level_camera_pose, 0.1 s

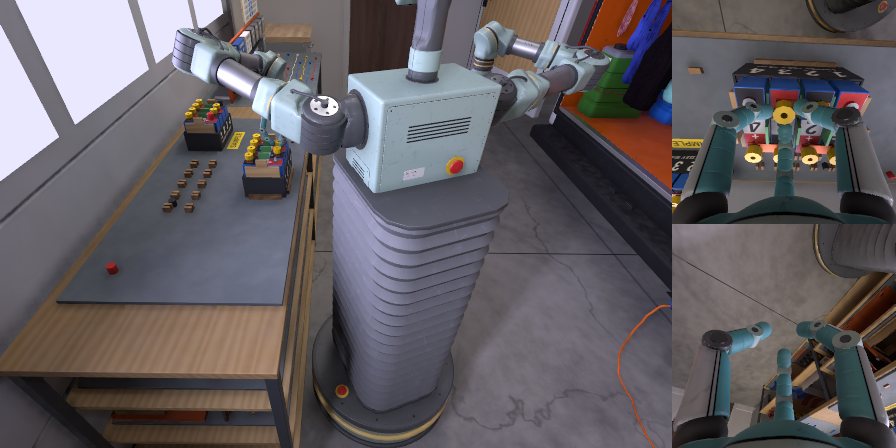R 472 498 1206, 0 100 0, -100 0 -2, 34, tips 0 -25 146, 22 12 147, -22 12 147. L -191 567 1129, 0 100 0, 53 0 -85, 26, tips 0 22 147, 14 -15 146, -19 -9 146. Base. Camera 729, 1 64 77, 100 -1 0
R618624552500600500400500498034t500500500i500500500m500500500 L452642532500600500553500415026t500500500i500500500m500500500 B500500500

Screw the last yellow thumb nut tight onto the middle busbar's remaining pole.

R618624552500600500400500498035i500501500m499500500 L452642532500600500553500415039t500506500i509500500m495496500
